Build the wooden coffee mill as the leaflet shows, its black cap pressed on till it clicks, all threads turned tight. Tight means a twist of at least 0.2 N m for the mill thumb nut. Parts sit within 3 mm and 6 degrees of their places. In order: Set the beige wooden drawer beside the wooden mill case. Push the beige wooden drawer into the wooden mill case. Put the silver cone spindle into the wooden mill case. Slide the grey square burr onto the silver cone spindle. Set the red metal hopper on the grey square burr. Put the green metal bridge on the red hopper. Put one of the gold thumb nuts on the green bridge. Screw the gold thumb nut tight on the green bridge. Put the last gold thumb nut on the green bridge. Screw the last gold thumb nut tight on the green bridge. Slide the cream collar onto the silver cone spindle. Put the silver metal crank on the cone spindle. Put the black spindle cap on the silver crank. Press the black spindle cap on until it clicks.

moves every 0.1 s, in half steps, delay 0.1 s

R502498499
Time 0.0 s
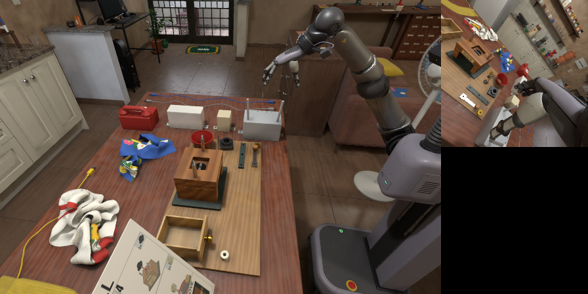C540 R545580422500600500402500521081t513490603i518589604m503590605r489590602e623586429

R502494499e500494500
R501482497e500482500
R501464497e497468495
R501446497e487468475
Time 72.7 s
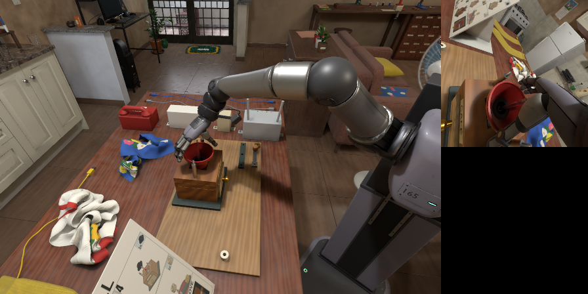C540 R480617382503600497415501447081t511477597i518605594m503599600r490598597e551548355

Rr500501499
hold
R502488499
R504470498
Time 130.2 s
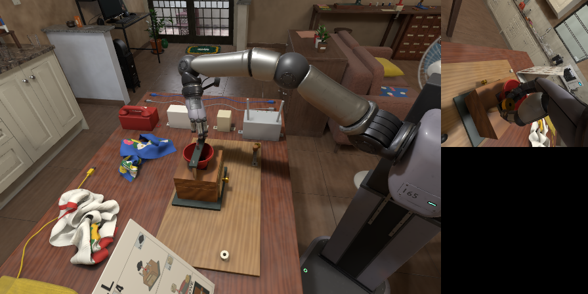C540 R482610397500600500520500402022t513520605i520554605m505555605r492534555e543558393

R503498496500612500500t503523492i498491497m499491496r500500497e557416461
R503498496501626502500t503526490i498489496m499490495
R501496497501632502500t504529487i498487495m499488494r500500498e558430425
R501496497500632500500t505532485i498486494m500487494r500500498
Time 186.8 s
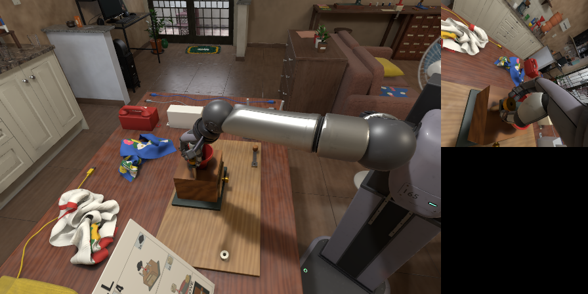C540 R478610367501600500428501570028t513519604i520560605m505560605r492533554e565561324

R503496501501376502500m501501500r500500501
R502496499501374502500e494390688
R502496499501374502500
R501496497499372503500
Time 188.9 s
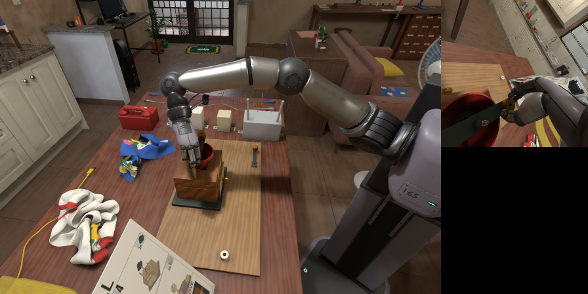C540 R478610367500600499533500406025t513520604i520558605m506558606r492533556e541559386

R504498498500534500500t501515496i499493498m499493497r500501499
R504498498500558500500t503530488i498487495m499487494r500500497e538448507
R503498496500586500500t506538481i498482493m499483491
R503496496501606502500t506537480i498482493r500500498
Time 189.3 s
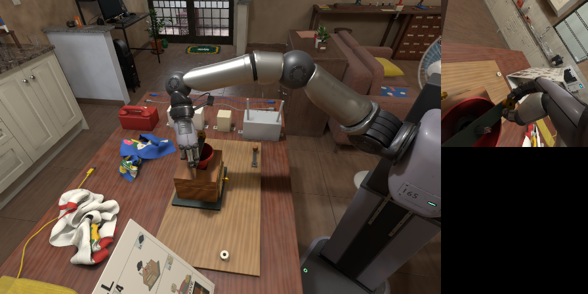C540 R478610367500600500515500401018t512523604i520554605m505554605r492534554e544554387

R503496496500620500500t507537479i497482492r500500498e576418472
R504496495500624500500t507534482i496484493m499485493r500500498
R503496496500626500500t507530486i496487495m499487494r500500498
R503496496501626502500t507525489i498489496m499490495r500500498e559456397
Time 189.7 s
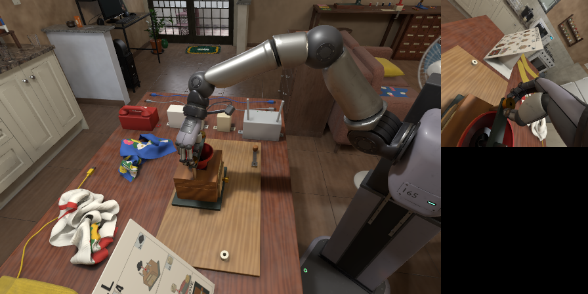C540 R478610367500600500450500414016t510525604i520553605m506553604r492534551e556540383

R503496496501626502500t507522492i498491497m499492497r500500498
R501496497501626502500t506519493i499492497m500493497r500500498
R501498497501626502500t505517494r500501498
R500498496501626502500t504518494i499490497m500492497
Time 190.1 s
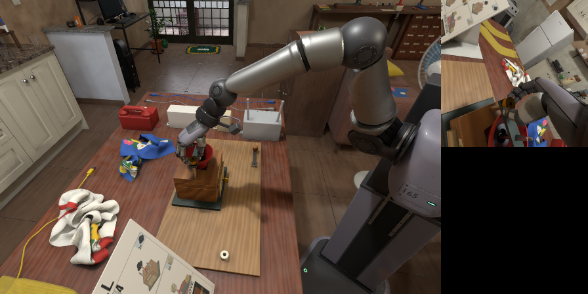C540 R478610368500600500404500472018t513525604i520555605m505554605r492534549e566534362

R500498496501626502500t503522492i498487496m499490496
R499498494501626502500t503527489i497485495m499488495r500501499
R500498496501626502500t504529487i497485494e475648391
R500498496501626502500i498485495r500501499
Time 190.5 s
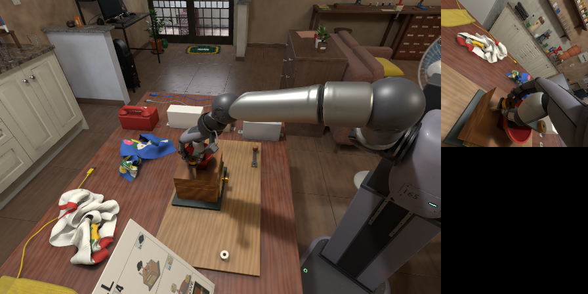C540 R478610367501600500411501546017t513524604i520554605m505553604r492535548e567552330

R500498496503626501500t504528488
R499498498502626499500
R499498498502626499500e417562548
R500498500502624499500t505524490i498487495m500490495
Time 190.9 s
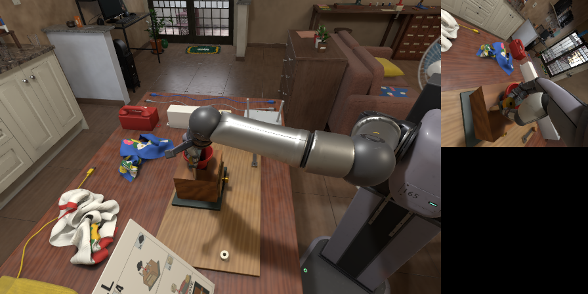C540 R478610367501600500467500594017t512525604i520554605m505554605r492536547e559571324

R501498502502610499500t505523491i498488496m500490496
R501498502502590499500t505521492m500490496
R503496501500556500500
R503496501500528500500
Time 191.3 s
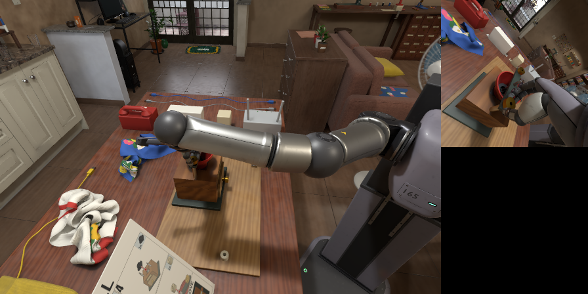C540 R478610367501600500527500596017t512525604i519555605m505554605r492536547e545577336

hold
hold
R503498501497500499500
Rt503517494i499490497m500492497
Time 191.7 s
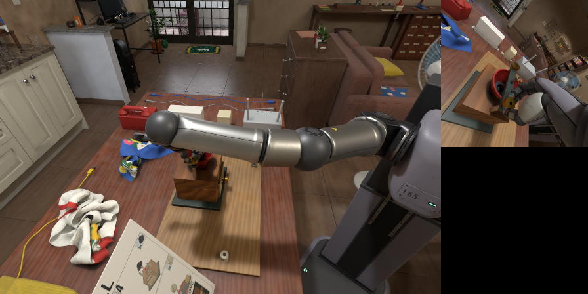C540 R478610367500600501545499589017t513525604i519555605m505554605r492536547e542578340

Rt501506498i500497499m500497499
R501498502500496500500t500499500i500501500m500501500
R501498502500492500500t500498500i500502500m500502500
R502498499500484500500t500498500i500503500m500503500
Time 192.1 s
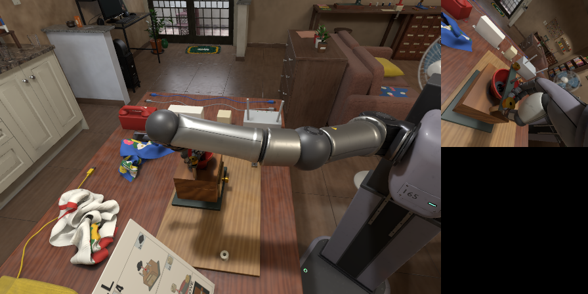C540 R478610367501600500544499590019t513524604i520555605m505555605r492536547e542577340

R502498499500464500500t500497500i500504500m500504500
R502498499500442500500i500502500e545492443
R504496498500414500500
R506496499500394500500t500498500r500499502e576480424
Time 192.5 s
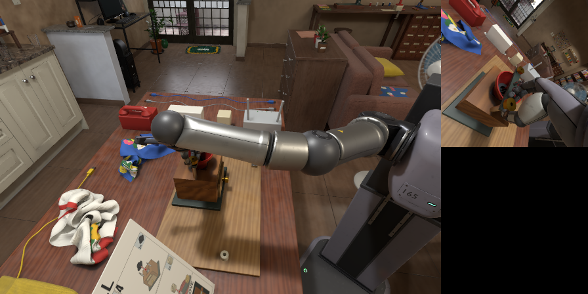C540 R477610367501600500526500597027t512520604i520560605m505559605r492536547e546576334

R506496499500382500500r500498505
R505496502501376502500r500498505
R504498503501374502500i500501500r500499505
R505498504501374502500t500500501r500500504e552396522
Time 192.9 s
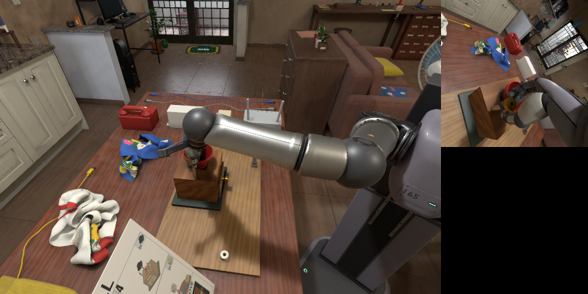C540 R477610367501600499460501591029t512519604i520559605m505560605r492534551e560570323

R504496503504376503500
R504496503504376503500m501501500r500500502
R503496501501376502500
R504498500501374502500
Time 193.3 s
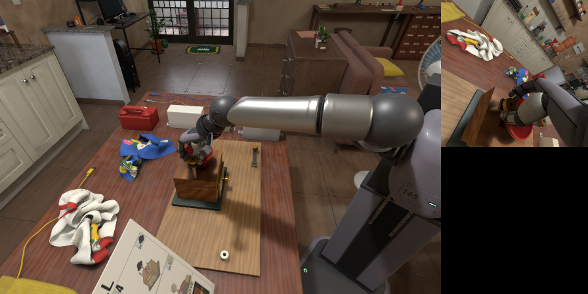C540 R478610367501600500408501539029t512518605i520560605m505560605r492534555e567550332

R504496498501374502500e482426694
R503496496499372503500
R501496497499372503500
R501496497499374503500e448528624
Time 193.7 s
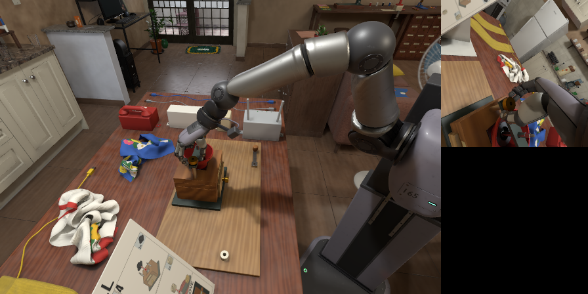C540 R478610367501600501403501474030t512519605i520560605m506561605r492534555e565534364

R500498500501374502500
R503498501500376500500
R503500501500376500500
R502500504500378500500e422590523
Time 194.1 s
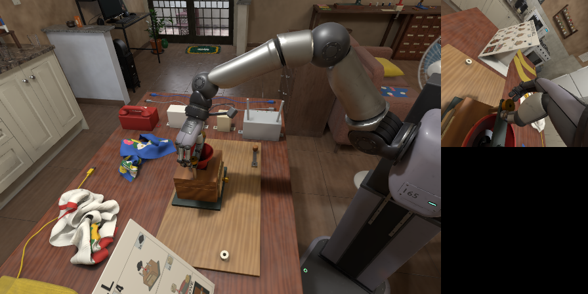C540 R478610367499600500458500409030t512518605i520560605m506561605r492534555e555541383

R502498504500392500500
R504498503500414500500
R504498500500446500500
hold
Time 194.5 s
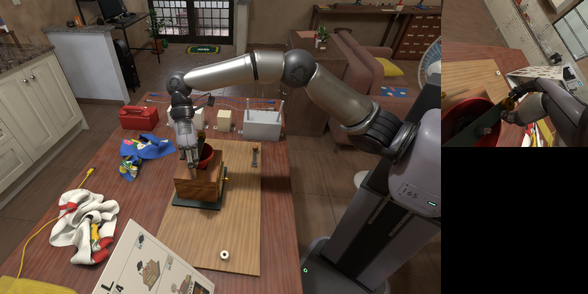C540 R477610367499600500523500403030t512518605i520560605m506561605r492534555e543556386

hold
hold
hold
Rt500506500i500496500m500496500
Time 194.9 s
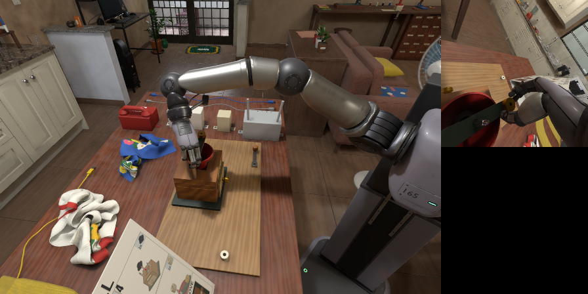C540 R478610367499600500534500406030t512518605i520560605m506561605r492534555e540559385

R502498499500504500500i500495500m500495500
R502498499500508500500t500506500i500495500m500495500
R504496498500516500500t500500499i500495500m500495500
R504496498500536500500t501511497i499496499m499496499r500500499
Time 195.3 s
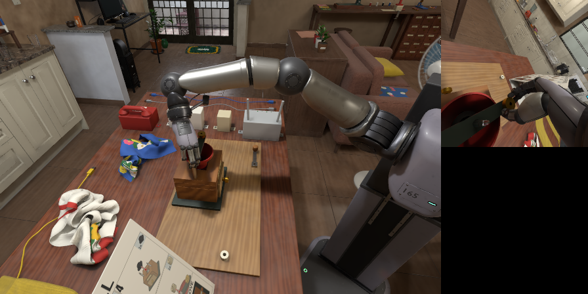C540 R478610367500600500531500405021t512522605i520556605m506556605r492534555e541558385

R504498498500560500500t503525491i499491497m499491496r500500498
R504498498498590501500t505534485i498486495m499488494r500500497e558426503
R505496497500612500500t506533484i498486494m500488493
R504494495500626500500t506533484i498485494m500488494r500500498
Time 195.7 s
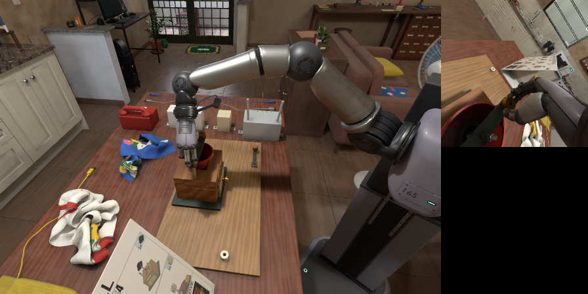C540 R478610368500600500492500400017t511525604i520554605m505554604r492534553e547550387

R504494495500630500500t506531485i498486494r500500498
R504494495501632502500t507529486i498487495m499489495r500500498e569440417
R503494496501632502500t508526489i498490497m499490496r500500498
R503494496501632502500t508523491i498491497m499491496r500500498
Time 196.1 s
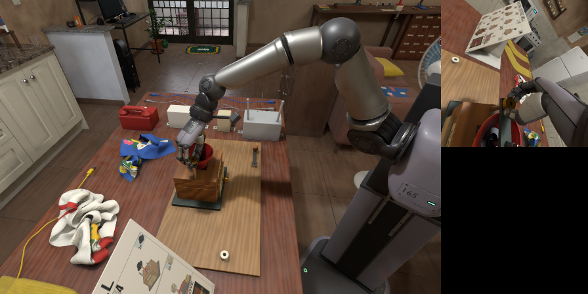C540 R478610368500600500424500435016t509526604i521554605m505554604r492534551e560537379

R503496496501632502500t507521492m500492497r500500498e536520314
R503496496501632502500t506520493r500501498
R502496495501632502500t504519493
R501494493501630502500t503521492i498488496
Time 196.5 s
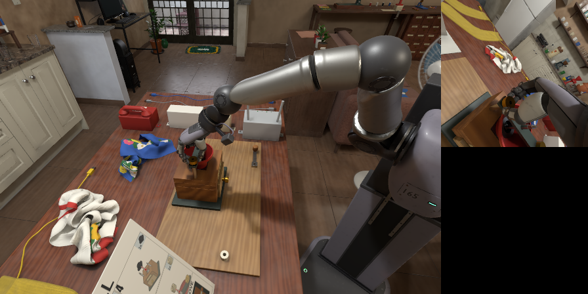C540 R478610368501600500400501509017t513526604i521556605m505554604r492534548e567538349

R499494494501630502500t503523491m499491496r500501499
R499494494501630502500t504525490i497487496m499490496
R500494496503632501500t505526489e449622463
R501494497503632501500t506526489m500489495r499501500
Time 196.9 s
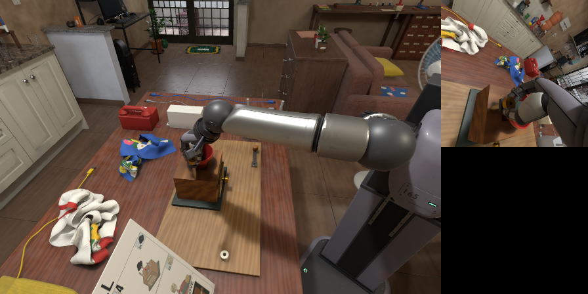C540 R478610367501600499436501577017t511526604i520555605m505555604r492535547e565561324

R499494498504630500500i499486495
R500494500504616500500
R503494501503594501500
R503494501502558499500t506524490
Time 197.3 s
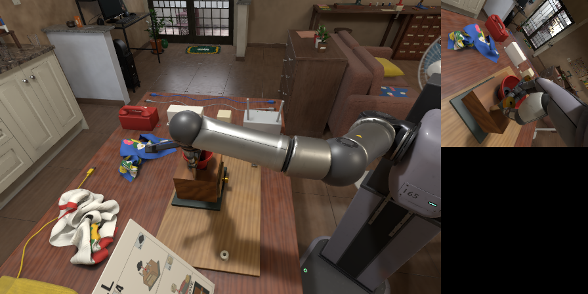C540 R478610367501600500497500600017t511526604i520555605m505555604r491536547e553575327

R503494501500528500500
hold
Rt506523491i497487496m499490496
hold
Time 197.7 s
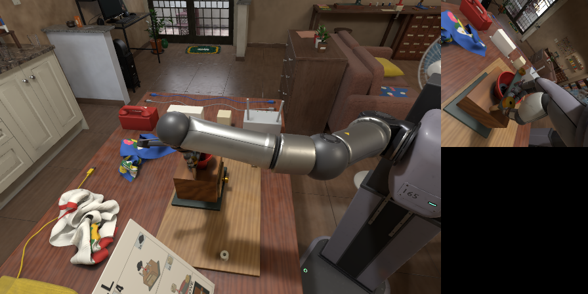C540 R478610367500600500523499597017t512526604i521555605m505555604r491536547e548576333

Rt504518494i498490497m500493497
Rt501506498i500496499m501498499
R503494501500498500500t500499500i501500500m501501500
R503494501500492500500t500498500i501502500m500502500
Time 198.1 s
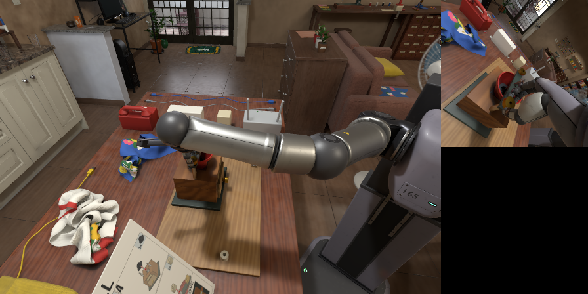C540 R478610367501600500523500597019t512525604i520556605m505555605r491536547e548576333

R503496501500484500500t500497500i501503500m500503500
R504498500500462500500t500497500i500504500m500504500e525502469
R503498501500438500500i500502500
R504498498500408500500t500497500m500501500r500499502
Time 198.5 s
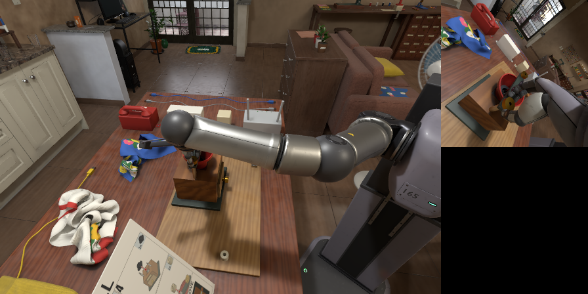C540 R478610367501600500508500600026t512521604i521560605m505559605r491536547e549576331

R504496500500386500500r500499504
R504496500501374502500t501498500i499500500r501499504
R505496502501368502500r501499505e563404503
R504498503503366501500r500499504
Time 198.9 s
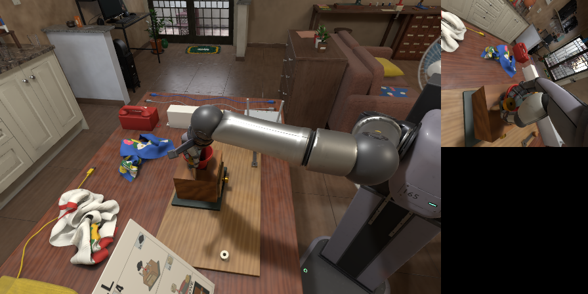C540 R478610367501600499452501588029t512519604i520560605m505560605r491535551e561568323

R504498503503366501500r500499503
R504498503503366501500m500501500
R503496501501366502500r500500501e498374691
R504494498499364503500
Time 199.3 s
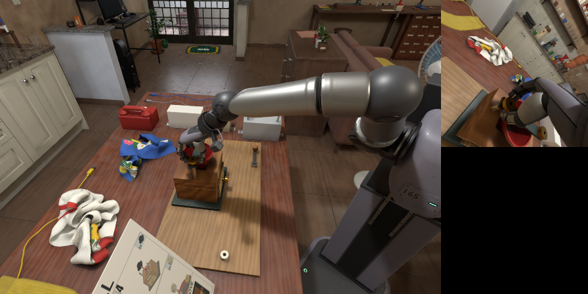C540 R478610367502600500401501517029t513518604i520560605m505560605r492534555e567545337

R501494497499366503500e474458692
R501496497499382503500
R501496497499404503500
R502498499499440503500
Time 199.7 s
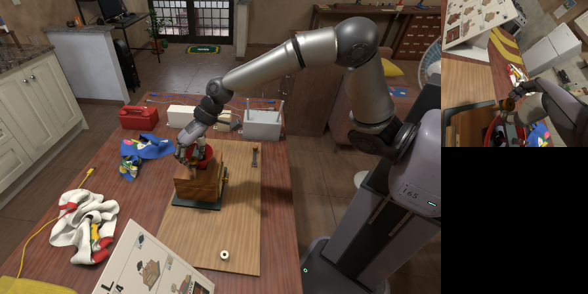C540 R478610367500600500417500444030t513518604i520560605m505561605r491534555e563535370

hold
hold
hold
hold
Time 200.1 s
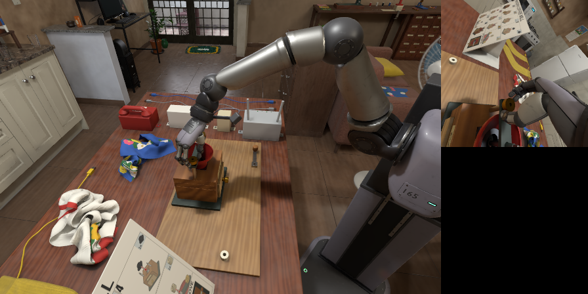C540 R478610367499600500429500429030t513518604i520560605m505561605r491534555e560536378

R502498499t500504500i500496500m500497500
R502498499500502500500t500510500i500489500m500489500
R502498499500504500500t501511498i500495499m500496499
R502498499500506500500t500499500i500499500m500501500
R504498498500512500500t502517494i499492497m500492496r500500499
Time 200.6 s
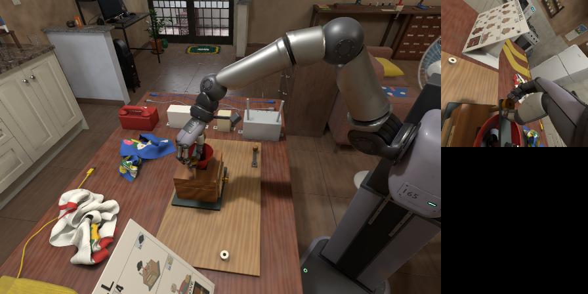C540 R478610367499600500429499430020t513523605i520555606m505556606r491534555e560536378

R502498499500520500500t504532486i497482494m499483493r500500497
R502498499500536500500t506541476i497477490m499478489
R502498499500554500500m499480490e520490438
R502498499503576501500t506540476i499477490m501480490r500500498
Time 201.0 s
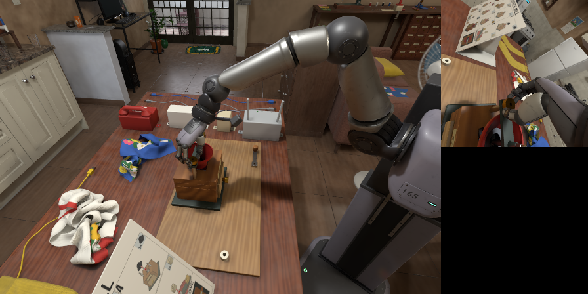C540 R478610367500600500423500436017t512525604i519554605m505555604r491534553e562535375

R499498503503594501500i503476489r500500498
R501498502501606502500r500500498
R500498500500610500500t502536480i497480492m502482491r500500498
R500498500500610500500t505538478i495481492m501480490r500501498
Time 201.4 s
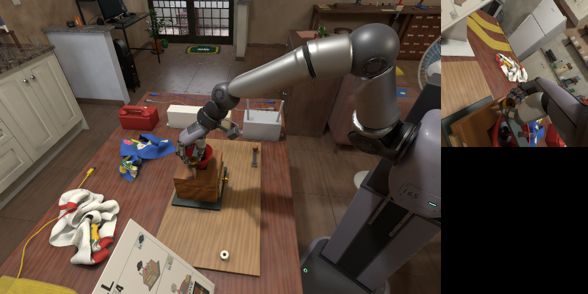C540 R478610367500600501401500486015t512526604i522552604m503554605r492534551e566536355

R498498501500608500500t509539477i495480491m501479489r500501498
R501498502501596502500m499477488r500501498
R502498504501578502500t515536479i494485493m497478488e488598425
R504498507500550500500t518535481i496486493r500501499
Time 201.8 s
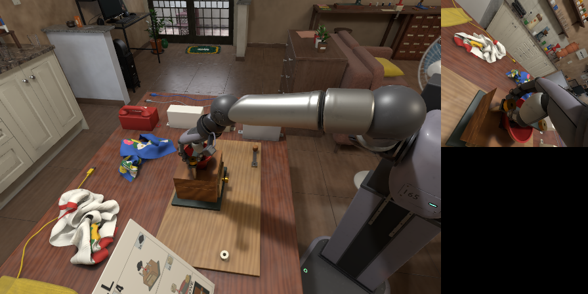C540 R477610366500600500412500547013t501527602i521549604m506556605r491535548e567553329

R506496508500526500500t521534482i497488494m499479489
Rt521533483
Rt522534483m499479490
Rt521533482
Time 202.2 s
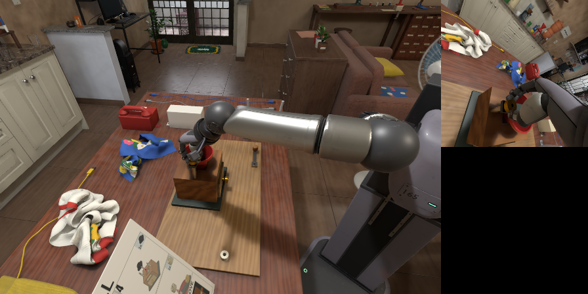C540 R477610367499600501424499565014t502527602i521550604m510556605r491536547e566561324

R503498501501504497500i495484493m494480490
R504498503499526498500
R504498503499550498500t520535480i496482492
R503498501500568500500t520537478m494479489
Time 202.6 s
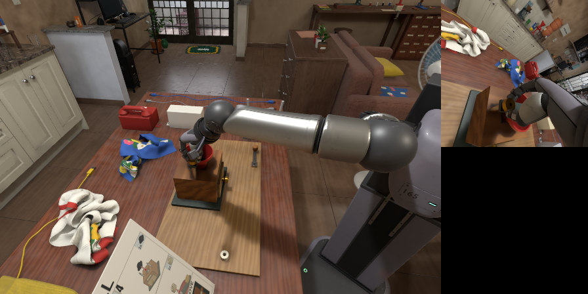C540 R477610367500600501427499568015t505526603i519552605m510555605r491536547e565562323

R504498500502570499500t521538477i497480491m494478488
R504498500500552500500
R504496500500528500500
hold
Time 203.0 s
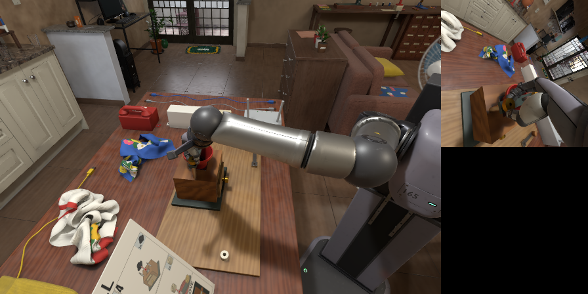C540 R477610367501600501457500590014t504527603i522551604m509555605r491536547e560570323

Rt522536479i495482492
hold
R504498498500506500500t522534481
R502498499500520500500
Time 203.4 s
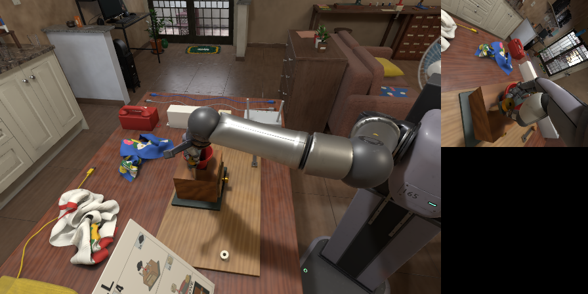C540 R478610367500600501460500592013t504527603i524550604m509555605r491536547e560571323

R501498497500536500500t521532483m496481490
R499498498500548500500t521531484
R501498497500550500500m496482490
R501496497500536500500t522529486m497483491
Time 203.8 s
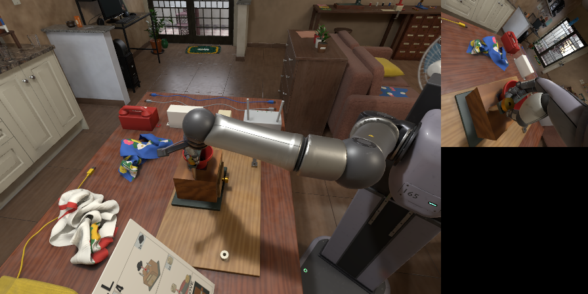C540 R478610368501600501476500597011t504527602i525549604m507554604r491536547e557573324

R499496498500520500500t512527489i492487496m500485495
Rm502487496
Rt512524490
R500500500t513518494i493488496m500487495
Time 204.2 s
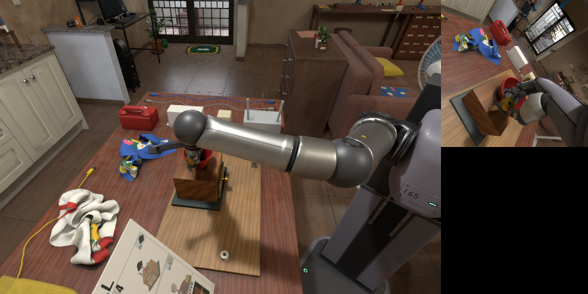C540 R478610367500600501491499600007t501532601i525551606m505553605r491536547e554574326

Rt512509498i494489496m501489495
Rt512503500i495493497m501493496r500499502
R502504499500498500500t509492503i496501499m501501499r500498505
R500504496500492500500t508485504i499507499m500508500r500499506e505506493
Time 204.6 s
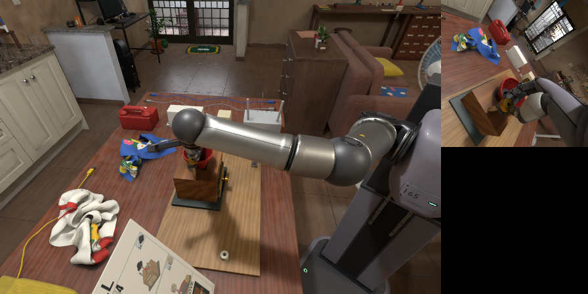C540 R478609368501600501492499600004t503535601i523552606m505552605r491536547e554574327

R499504494500484500500t509483504i500508500m500509501r500499505e510506488
R499506494498466501500t511481504i499507500r500499504
R497508495498444501500t512481503i499503500
R496510493500418500500t512482503
